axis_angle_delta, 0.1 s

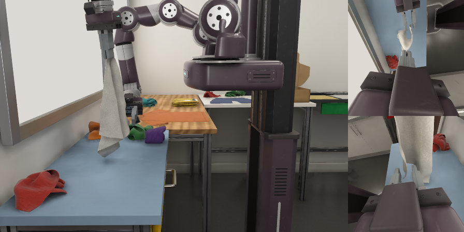R 348 20 931, -4 93 -37, 100 4 -1, 32. L 385 84 1151, -5 -13 -99, -94 34 1, 2. Base. Camera 183 993 1136, 0 -98 -19, -100 0 -1

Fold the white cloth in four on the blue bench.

right position: 0.0 0.0 0.0; gripper: 2.6
left position: 0.0 0.0 0.0; gripper: 0.3
base: 0.0 0.0 0.0
